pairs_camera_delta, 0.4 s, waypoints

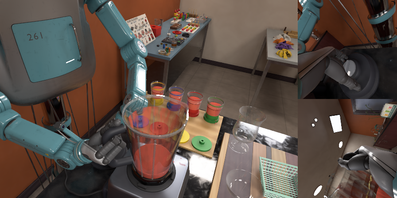R -53 67 471, 76 -65 -7, 30 44 -85, 0, tips 44 53 117, 21 40 66, 6 40 64. L -160 188 799, -6 83 56, 91 -19 38, 91, tips 15 6 125, 21 -100 126, 4 -99 125. Base. Camera 651, 5 -83 -56

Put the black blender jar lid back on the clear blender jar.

R: position x=-1 y=+1 z=+0 rotation rx=+0.0 ry=+0.2 rz=-0.2 thumb thumb_x=-19 thumb_y=+16 thumb_z=-7 index index_x=+0 index_y=+3 index_z=-3 middle middle_x=+0 middle_y=+2 middle_z=-3 | L: position x=+0 y=+0 z=+0 rotation rx=+0.0 ry=+0.1 rz=-0.1 grip=-15 thumb thumb_x=+0 thumb_y=-9 thumb_z=+0 index index_x=+0 index_y=+10 index_z=+0 middle middle_x=+0 middle_y=+10 middle_z=+0 | base forward=+0 left=+0 turn_left=+0.0
